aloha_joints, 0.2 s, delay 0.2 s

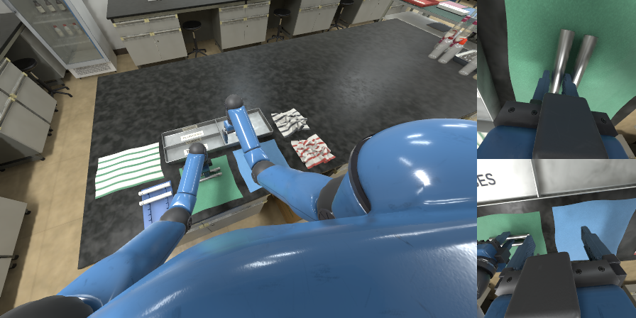R joints -1 31 80 0 -112 -2, 608 -205 946, 0 0 -100, 6 -100 0, 94. L joints -25 26 63 0 -89 -66, 539 1 799, 0 0 -100, -100 1 0, 28. Torso joints 714. Base. Head -21 59. Camera 94 -25 1625, 48 -19 -86, -36 -93 0
[-0.437, 0.447, 1.100, 0.001, -1.547, -1.147, 0.30, -0.021, 0.544, 1.402, 0.000, -1.946, -0.038, 1.00, 0.714, 0.000, 0.000, 0.000, -0.372, 1.030]

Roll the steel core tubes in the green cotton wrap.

[-0.437, 0.444, 1.158, 0.001, -1.602, -1.147, 0.30, -0.040, 0.536, 1.374, 0.000, -1.911, -0.238, 0.86, 0.714, 0.000, 0.000, 0.000, -0.372, 1.030]
